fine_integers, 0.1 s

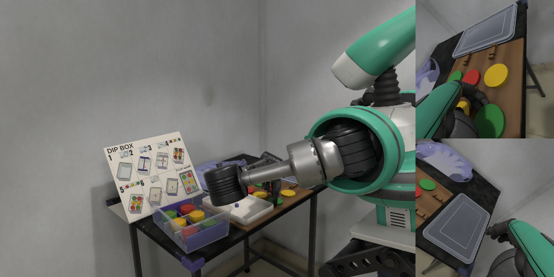R 353 -385 999, 1 0 -100, 100 1 1, 96, tips 15 -12 123, 21 106 124, 4 106 125, -13 107 122, -28 104 102. L 431 -32 811, 0 0 -100, -60 80 0, 55, tips 15 -12 124, 24 -82 125, 6 -82 125, -10 -41 63, -21 -39 57. Base. Camera -221 845 1341, 74 -62 -24, -65 -76 -5
35314,-38531,99904,22067,22271,84,9600,1504,-1211,12305,2110,10570,12422,396,10638,12530,-1254,10678,12159,-2817,10443,10218,43083,-3188,81128,-9880,29808,-35,5496,1483,-1227,12418,2358,-8208,12536,621,-8238,12501,-962,-4053,6321,-2094,-3929,5703,0,0,0

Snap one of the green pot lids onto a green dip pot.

35362,-38557,99882,22070,22275,82,9600,1492,-1200,12307,2112,10562,12425,393,10631,12533,-1256,10666,12164,-2816,10434,10224,43095,-3194,81794,-9888,29814,-19,3933,1583,-2427,12318,2347,-7519,12432,621,-7638,12401,-962,-4053,6021,-2039,-4027,5519,5,-23,-1
